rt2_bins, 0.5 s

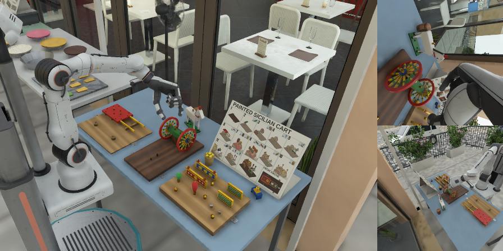R 537 -65 196, -16 -70 -69, 99 -10 -13, 44, tips 21 20 175, 22 111 175, 9 61 105, -14 57 94, -31 55 85. Base. Camera -170 -1114 1048, 50 64 -59, 80 -59 3

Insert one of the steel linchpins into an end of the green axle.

0 107 36 128 154 111 86 219 130 140 115 130 115 117 128 128 128 128 128 128 128 128 128 128 128 128
